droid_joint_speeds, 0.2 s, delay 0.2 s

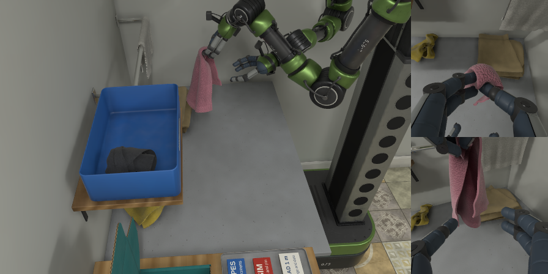R joints -48 -25 126 -34 -36 142, 441 -41 300, 87 -23 -43, -25 -97 0, 65, tips 0 -42 145, 12 41 146, -12 41 146. L joints -29 11 122 24 -87 110, 540 -47 385, 57 -5 -82, -9 -100 0, 0, tips 0 7 142, 12 -10 145, -12 -9 144. Torso joints 722. Base. Camera 574 1041 1001, -1 -73 -68, -100 4 -3

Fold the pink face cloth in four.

[0.00, 0.00, 0.00, 0.00, 0.00, 0.00, 0.48, 0.000, 0.000, 0.000, 0.000, 0.000, 0.000, 0.000, 0.000, 0.000, 0.00, 0.00, 0.00, 0.00, 0.00, 0.00, 1.00, 0.000, 0.000, 0.000, 0.000, 0.000, 0.000, 0.000, 0.000, 0.000, 0.000, 0.000, 0.000, 0.00]
